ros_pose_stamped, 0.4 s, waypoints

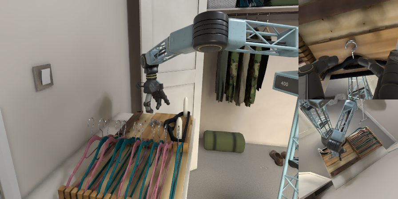R 641 -439 127, -7 8 -99, -69 -72 -1, 54, tips 0 -40 162, 30 121 160, 0 37 164, -30 120 161. Base. Camera 948 653 541, -23 -93 -30, -97 25 -1
pose: {position: {x: 0.6411, y: -0.4391, z: 0.1269}, orientation: {x: -0.926, y: 0.374, z: 0.046, w: 0.026}}
gripper: {position: 0.0536}
thumb: {thumb_x: 0.0000, thumb_y: -0.0395, thumb_z: 0.1616}
index: {index_x: 0.0303, index_y: 0.1212, index_z: 0.1602}
middle: {middle_x: 0.0000, middle_y: 0.0374, middle_z: 0.1640}
ring: {ring_x: -0.0303, ring_y: 0.1201, ring_z: 0.1610}
base: {forward: 0.0000, left: 0.0000, turn_left: 0.000}

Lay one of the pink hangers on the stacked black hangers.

pose: {position: {x: 0.6543, y: -0.3108, z: 0.2112}, orientation: {x: -0.938, y: 0.341, z: -0.057, w: 0.027}}
gripper: {position: 0.0549}
thumb: {thumb_x: 0.0000, thumb_y: -0.0400, thumb_z: 0.1639}
index: {index_x: 0.0303, index_y: 0.1243, index_z: 0.1572}
middle: {middle_x: 0.0000, middle_y: 0.0382, middle_z: 0.1658}
ring: {ring_x: -0.0303, ring_y: 0.1241, ring_z: 0.1575}
